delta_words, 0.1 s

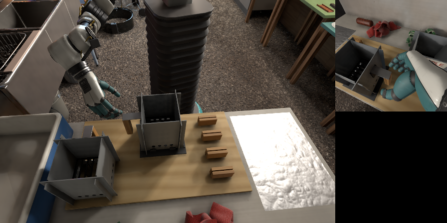R -176 487 427, 53 83 20, 17 13 -98, 61, tips 15 9 124, 21 84 126, 4 85 125, -12 86 122, -28 87 109. Base. Camera 710, 0 78 63, 100 0 0

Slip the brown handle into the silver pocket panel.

done
